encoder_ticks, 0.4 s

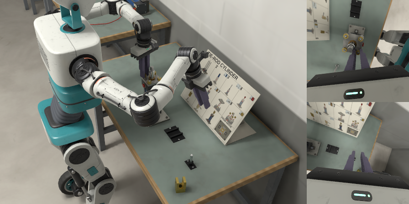R joints 119 76 -107 113 -96 87 24, 466 -410 310, 32 -12 -94, 17 -97 19, 23. L joints 92 8 -85 99 -88 95 20, 375 -35 248, 0 0 -100, -95 -32 0, 16. Torso joints 386. Base. Camera -240 -1309 1278, 35 67 -65, 89 -46 1
3405,2916,826,3333,953,3035,2324,23,3091,2140,1079,3175,1049,3124,2275,16,386,0,0,2048

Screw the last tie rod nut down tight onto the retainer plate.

3405,2915,826,3333,953,3035,2324,23,3086,2140,1084,3176,1042,3131,1665,0,386,0,0,2048
